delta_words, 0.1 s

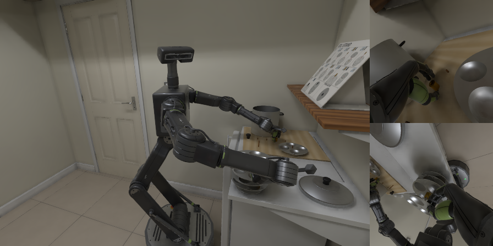R 287 426 667, -6 -6 100, 4 100 7, 0, tips 15 46 122, 23 58 124, 6 58 124, -10 43 56, -22 42 51. L 617 566 1192, 25 93 25, -68 36 -64, 38, tips 15 -21 124, 24 -74 126, 6 -74 126, -10 -40 66, -21 -39 60. Base. Camera 1450, -1 34 94, 100 4 0

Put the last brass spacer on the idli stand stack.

R down 4 near 1 tipaway 0t502523488i498489496m499489495r500500500l500500500 L left 1 down 4 away 1 tipaway 0 open 1t500501500i500499500r500500500l500500499 B500500500
